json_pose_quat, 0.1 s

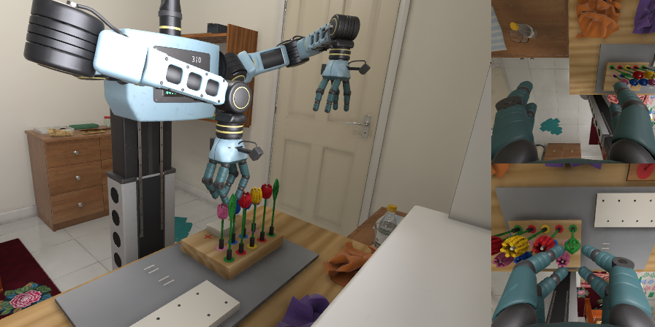R 382 -80 209, 0 0 -100, 1 -100 0, 23, tips 19 -20 131, 19 20 131, -19 16 130, -19 -16 130. L 428 315 404, 0 0 -100, 0 -100 0, 112, tips 19 66 131, 19 -66 131, -19 -66 131, -19 66 131. Base. Camera 825 -554 465, -61 74 -27, 76 65 7
{"right": {"position": [0.382, -0.080, 0.209], "rotation": [0.002, -1.000, -0.005, -0.001], "gripper": 0.023, "thumb": [0.019, -0.020, 0.131], "index": [0.019, 0.020, 0.131], "middle": [-0.019, 0.016, 0.130], "ring": [-0.019, -0.016, 0.130]}, "left": {"position": [0.428, 0.315, 0.404], "rotation": [0.000, 1.000, 0.000, -0.001], "gripper": 0.112, "thumb": [0.019, 0.066, 0.131], "index": [0.019, -0.066, 0.131], "middle": [-0.019, -0.066, 0.131], "ring": [-0.019, 0.066, 0.131]}, "base": [0.000, 0.000, 0.000]}

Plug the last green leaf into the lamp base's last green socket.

{"right": {"position": [0.382, -0.080, 0.220], "gripper": 0.017, "thumb": [0.019, -0.015, 0.131], "index": [0.019, 0.015, 0.131], "middle": [-0.019, 0.013, 0.131], "ring": [-0.019, -0.013, 0.131]}, "left": {"rotation": [0.000, 1.000, 0.000, -0.002]}}
